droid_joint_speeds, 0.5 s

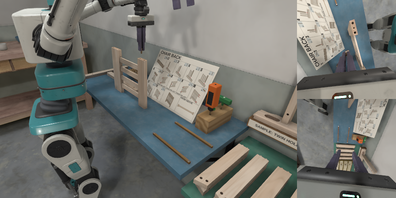R joints 153 41 -118 72 -64 114 -78, 447 -350 540, 18 -14 -97, 96 23 14, 48. L joints 109 19 -90 87 -72 98 -15, 455 53 307, 0 0 -100, -100 -9 0, 6. Torso joints 397. Base. Camera 97 -910 563, 34 81 -49, 92 -38 1

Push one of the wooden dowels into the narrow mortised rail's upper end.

[0.00, 0.00, 0.00, 0.00, 0.00, 0.00, 0.00, 0.63, 0.13, -0.58, 0.08, -0.41, 0.13, 0.07, 0.19, 1.00, 0.001, 0.000, 0.000, 0.000]
